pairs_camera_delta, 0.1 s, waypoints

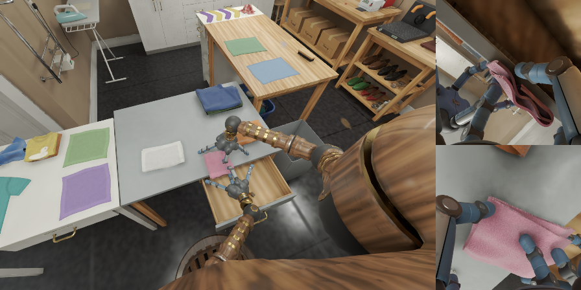R 34 58 1092, -14 56 82, 5 83 -56, 58, tips 0 -39 179, 146 0 158, 0 38 179, -146 0 157. L 68 159 1053, -32 -57 76, 11 77 63, 34, tips 0 26 179, 140 0 163, 0 -28 179, -143 0 161. Base. Head -20 56. Camera 1765, 0 -56 -83

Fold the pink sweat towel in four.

R: position x=+0 y=+1 z=+2 rotation rx=+0.1 ry=-0.1 rz=-0.4 grip=+1 thumb thumb_x=+0 thumb_y=+0 thumb_z=+0 index index_x=+0 index_y=+0 index_z=+1 middle middle_x=+1 middle_y=+0 middle_z=+0 ring ring_x=+0 ring_y=+0 ring_z=+0 | L: position x=+0 y=-2 z=+1 rotation rx=+0.0 ry=+0.1 rz=+0.1 grip=-12 thumb thumb_x=+0 thumb_y=-7 thumb_z=+0 index index_x=+6 index_y=+0 index_z=-6 middle middle_x=+0 middle_y=+7 middle_z=+0 ring ring_x=-3 ring_y=+0 ring_z=-3 | base forward=+0 left=+0 turn_left=+0.0 | head pan=+0.1 tilt=+0.0
